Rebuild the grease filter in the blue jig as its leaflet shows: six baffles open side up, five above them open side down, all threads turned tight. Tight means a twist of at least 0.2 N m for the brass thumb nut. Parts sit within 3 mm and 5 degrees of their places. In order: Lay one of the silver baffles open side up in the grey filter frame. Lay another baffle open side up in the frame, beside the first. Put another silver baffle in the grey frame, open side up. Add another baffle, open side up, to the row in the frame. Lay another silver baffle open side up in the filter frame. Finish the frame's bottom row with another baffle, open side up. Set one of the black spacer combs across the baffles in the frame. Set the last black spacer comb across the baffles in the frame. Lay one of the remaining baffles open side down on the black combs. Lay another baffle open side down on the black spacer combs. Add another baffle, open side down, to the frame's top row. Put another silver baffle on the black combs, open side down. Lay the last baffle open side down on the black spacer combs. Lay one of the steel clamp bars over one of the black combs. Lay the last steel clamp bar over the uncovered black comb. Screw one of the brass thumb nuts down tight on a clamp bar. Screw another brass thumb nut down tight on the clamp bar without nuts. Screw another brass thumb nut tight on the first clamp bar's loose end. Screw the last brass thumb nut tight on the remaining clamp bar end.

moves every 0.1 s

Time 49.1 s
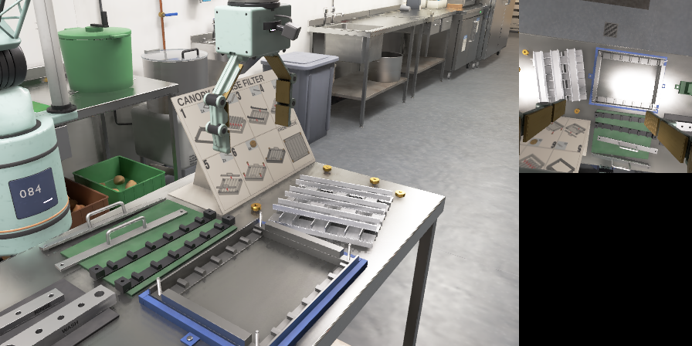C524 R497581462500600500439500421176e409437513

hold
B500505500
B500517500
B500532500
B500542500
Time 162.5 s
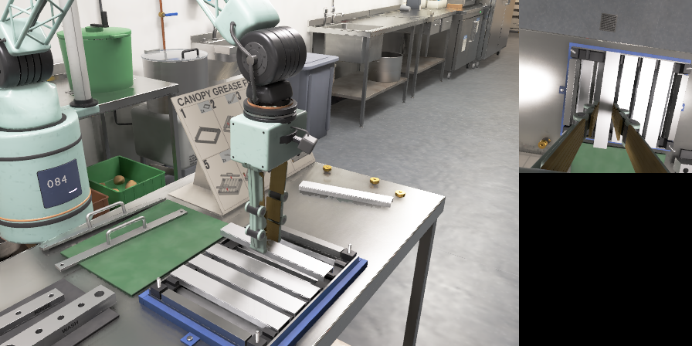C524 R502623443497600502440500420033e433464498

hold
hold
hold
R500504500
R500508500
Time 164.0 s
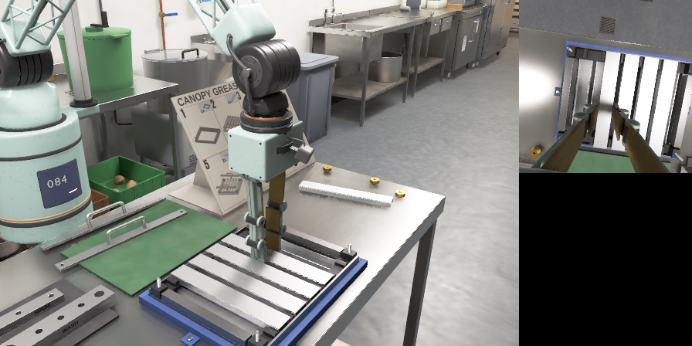C524 R502628442500600500440500420033e434465497

R500500500500500500510
R500500500500500500503
R502493502
R504481506
R510475518
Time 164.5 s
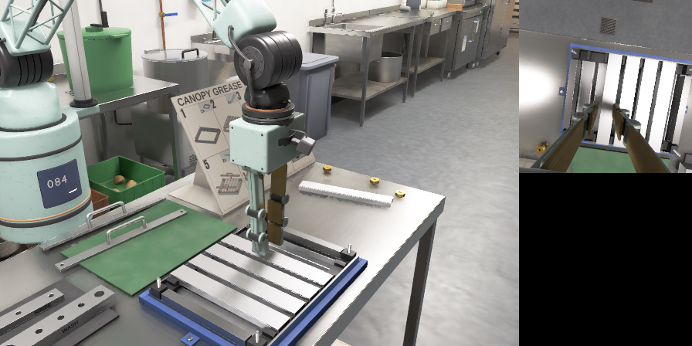C524 R504623444500600500440500420036e433463499

R519480534
R527490546500498501500
R530497550500496501500
R530500551500496501500
R529501551501496500500
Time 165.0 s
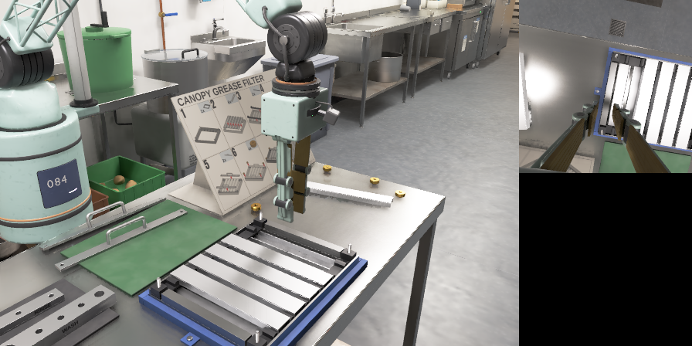C524 R518620468499600499443499418036e439459513

R529500551501495500500
R529500550501495499500
R530500551501495499500
R529500550501496499500
R529500550501496500500
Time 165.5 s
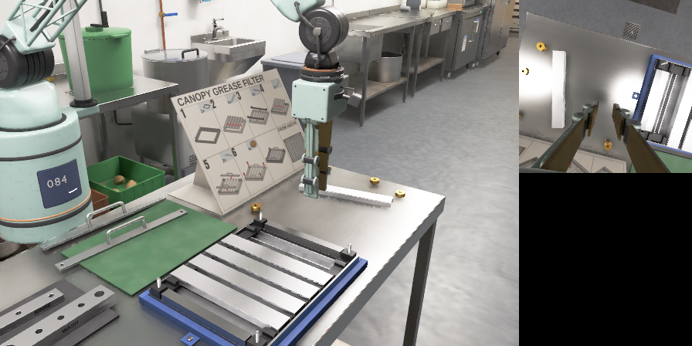C524 R533619494499600499450499413036e448460529

R529501550501495500500
R529501550501495499500
R529501550501496499500
R526505546502496499500
R522515537
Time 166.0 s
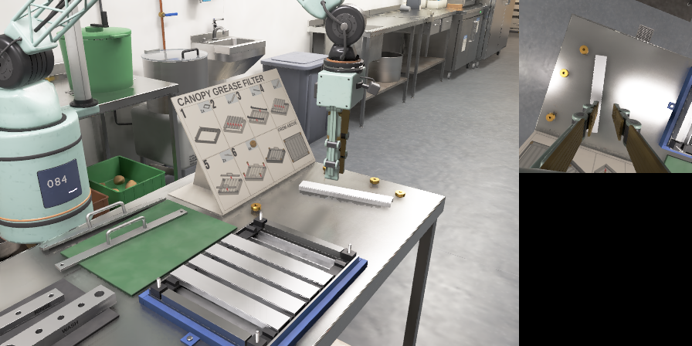C524 R548621519499600499457499410036e457464543

R514520523
R507519511
R502512503
hold
hold
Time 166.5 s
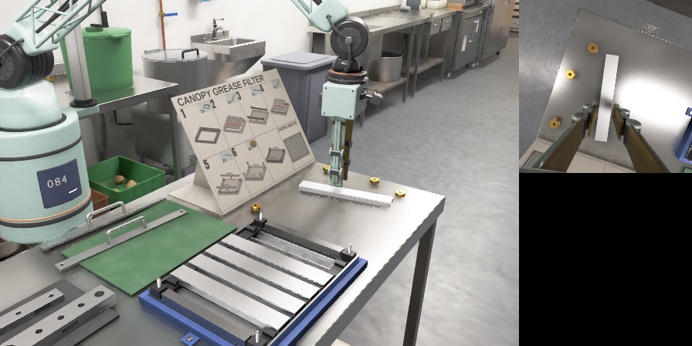C524 R550628524499600500457500410036e462469546

hold
hold
hold
R500509500500500500503
R500516500
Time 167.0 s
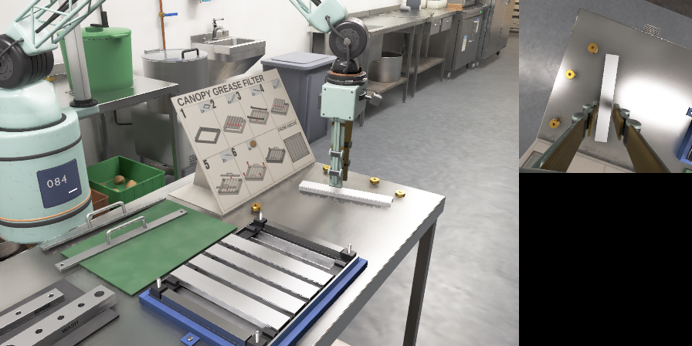C524 R550630524500600500457500410039e462470546

R500518500
R500512500
hold
R500503500
hold
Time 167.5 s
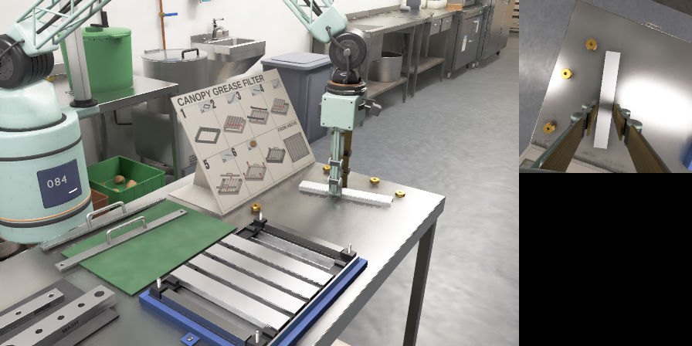C524 R550634524500600500457500410039e464473545

hold
R500500500500500500487
hold
R500500500
hold
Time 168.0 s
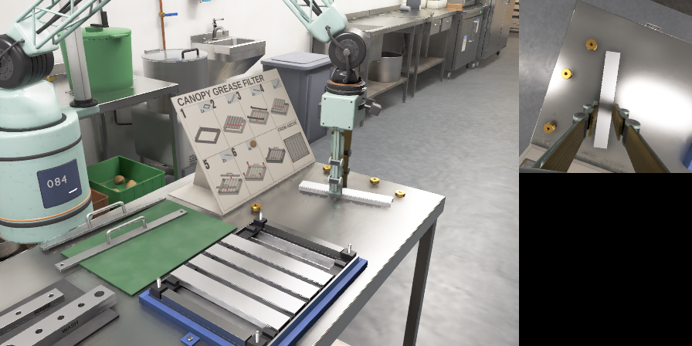C524 R550634524500600500457500410033e464472545

hold
hold
R500500500500500500490
R500499500
R500496500
R500485500
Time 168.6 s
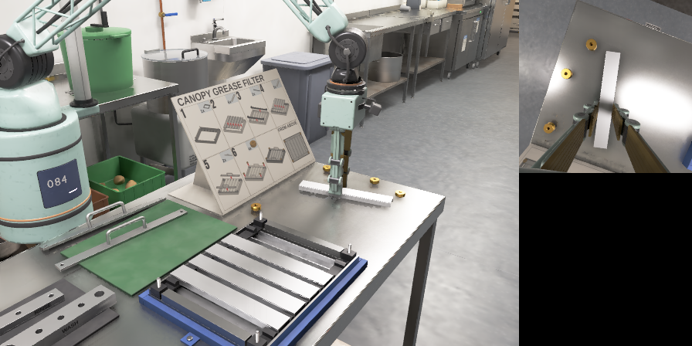C524 R550633524500600500457500410033e463472545

R499473499
R495462491
R490458481500501500500
R481470467501503501500
R475485457501504502500
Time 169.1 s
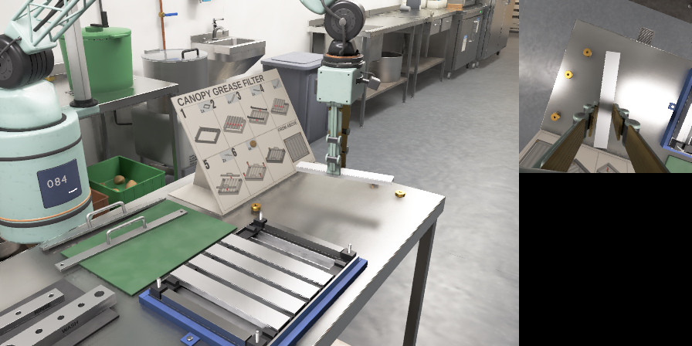C524 R546616516500600500456500410033e455462543

R473498450501505502500
R473499449500505502500
R472500450499505501500
R472501451499504501500
R471500451499505501500
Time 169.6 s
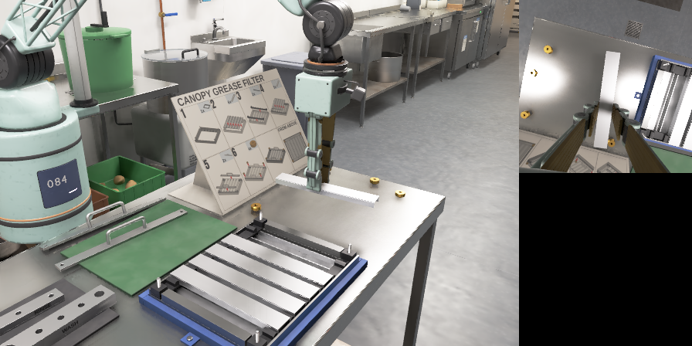C524 R531616491499600502449501414033e447459527

R473499450500505502500
R473499450500505502500
R473500450500504502500
R472501451499504501500
R473503453499504501500
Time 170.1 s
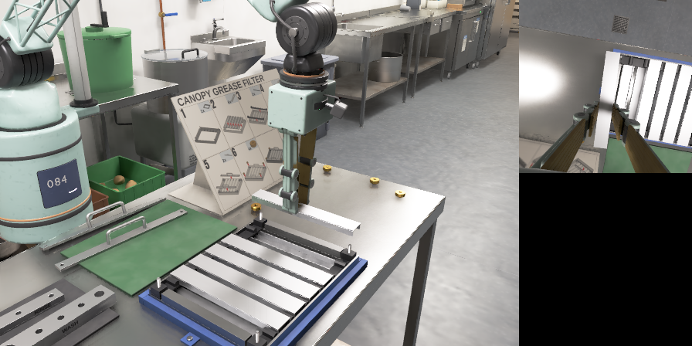C524 R517616465498600504442502419033e439460512

R477510461499503501500
R483516470
R491518483498501501500
R497514493
R500508499
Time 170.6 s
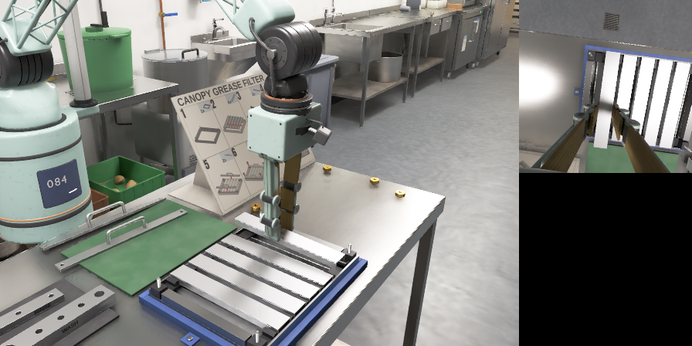C524 R509623451497600503439501421033e437464503

hold
hold
hold
hold
R500505500
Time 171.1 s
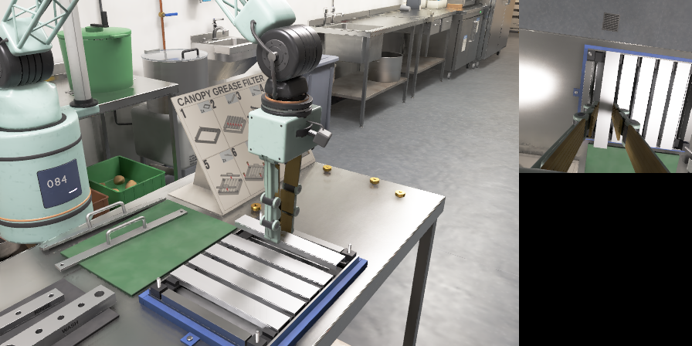C524 R509623452497600502439500421033e438464503

R500509500
R502510499
R502506499
R501504500499500498500
R500504501499499497500
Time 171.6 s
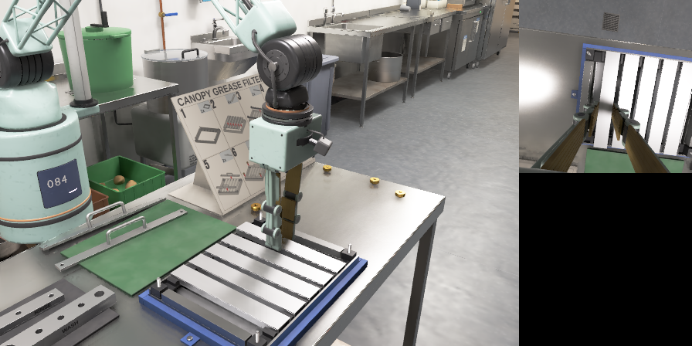C524 R510628451498600502439500421033e439467502

R499503501499499497500
R500503500499500499500
hold
hold
hold
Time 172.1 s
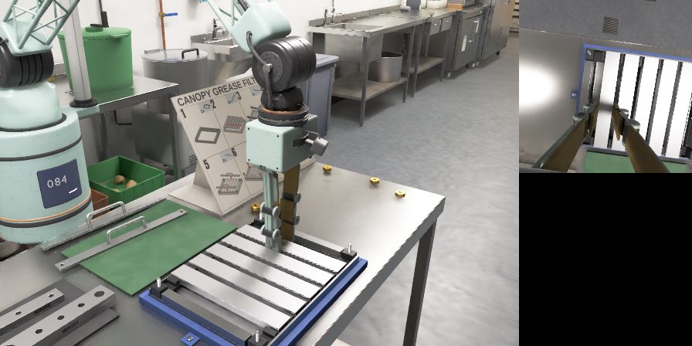C524 R510628452500600500439500421033e438465503

R499500500500500500510
R499501500500500500503
R500496500
R501490500
R500486500
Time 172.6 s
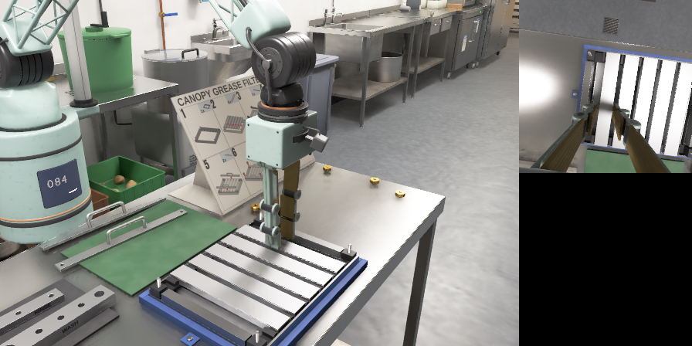C524 R510626452500600500439500421036e438464503

R500487500
R500493500
hold
hold
R500500500
hold
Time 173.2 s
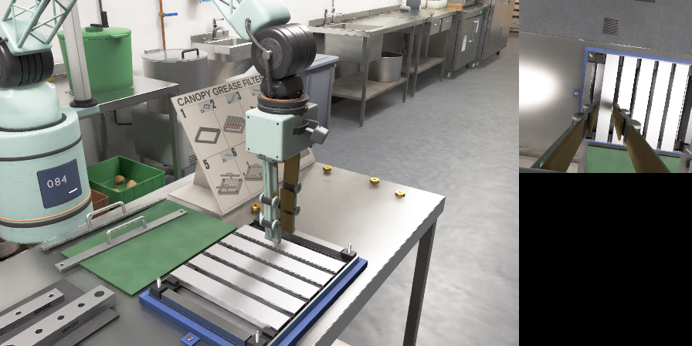C524 R510623452500600500439500421036e436463504

R497493501500500500540
R493481502500500500540
R481475506500500500540
R465479512500500500540
R452489516501501500540
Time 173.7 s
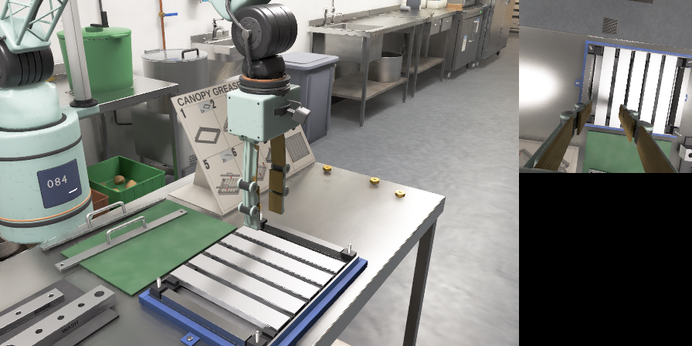C524 R499615455500600500439500421075e430454507

R446494518501502501540
R445499518501502501529
R446500519501502501500
R445500519501502502500
R446500518501502502500
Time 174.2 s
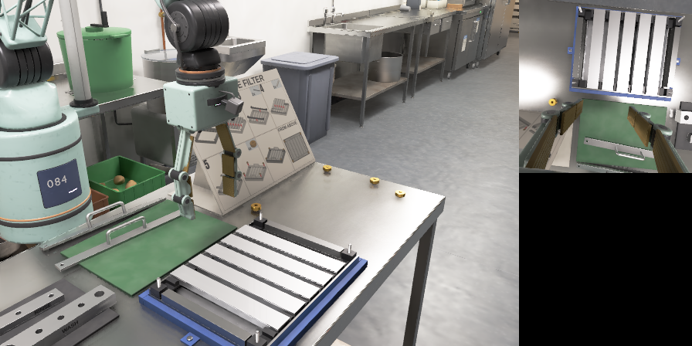C524 R471614465502600500436501423111e414439512

R446500518501502502500
R446499518501502502500
R445500518501502502500
R446500518502502502500
R446500518502503502500
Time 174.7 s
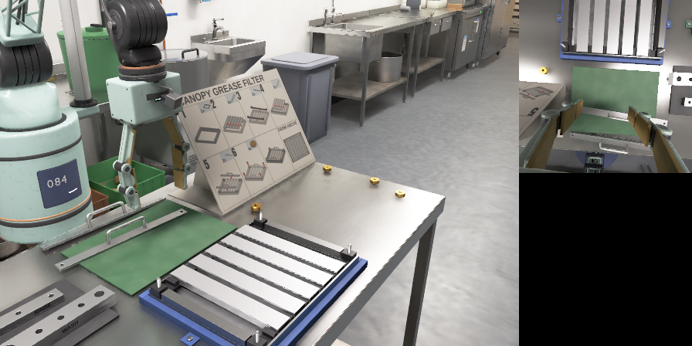C524 R443614475503600500433502426111e399429516

R446500518
R446500518501502502500
R446501518501502502500
R452507516501502502500
R462515513
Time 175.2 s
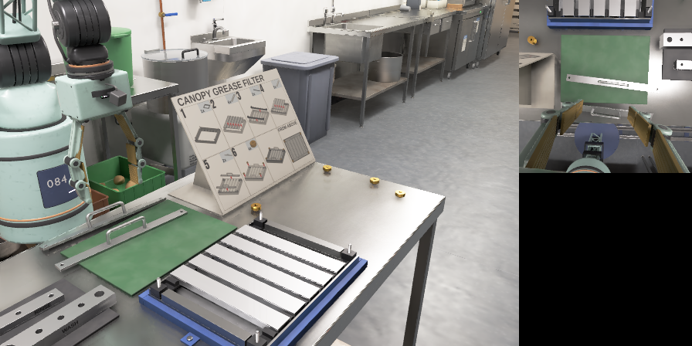C524 R416616484503600500431502428111e385422519

R476520508
R489518504
R497512502
R500506500500500502500
hold
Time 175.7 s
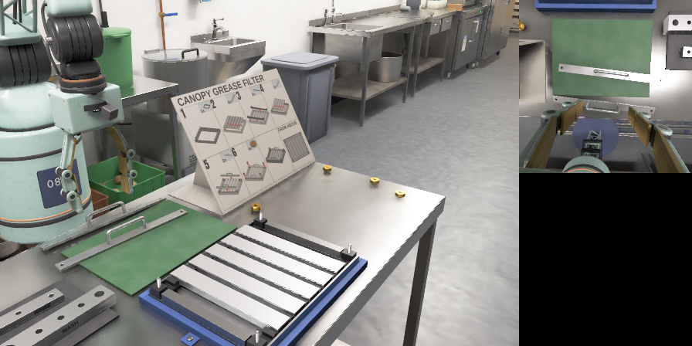C524 R412622485501600501430501428111e387425513

hold
hold
hold
hold
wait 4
R500505505
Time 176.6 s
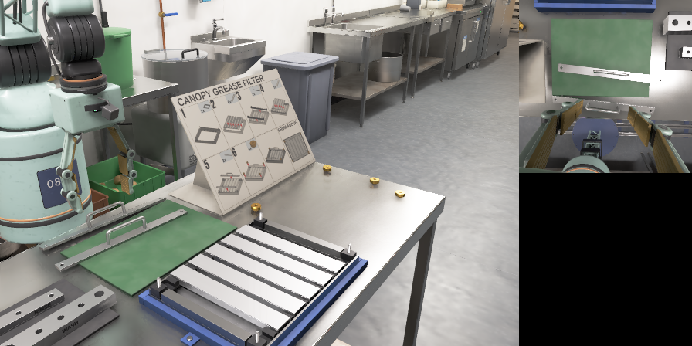C524 R412622485501600501430501428111e387425513

R501510509499499501500
R501513508
R500512505499499501500
R499511502
R500511501
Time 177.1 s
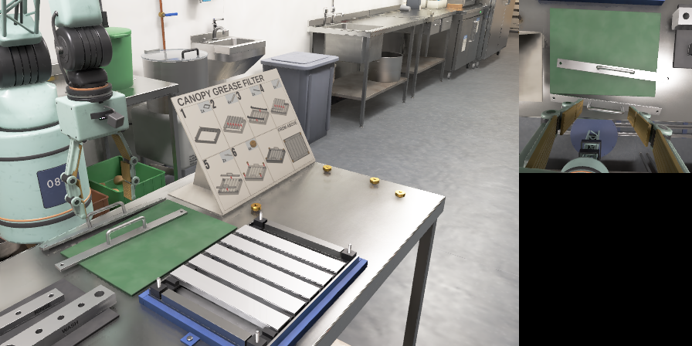C524 R412628488499600500432499427111e393429511

R500511500
R500511499
R500510499
R500509500
hold
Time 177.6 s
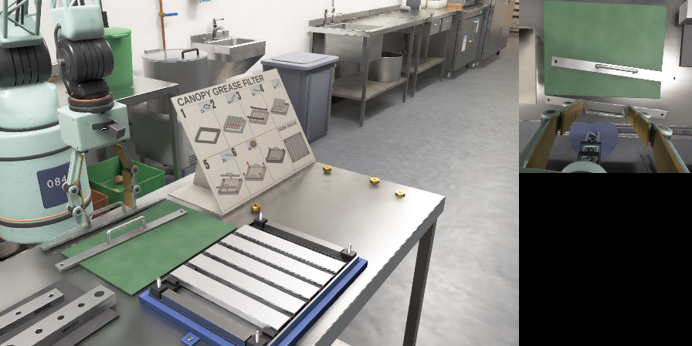C524 R412633488499600500431499427111e397433506

R500501500
hold
hold
R500501500500500500479
hold
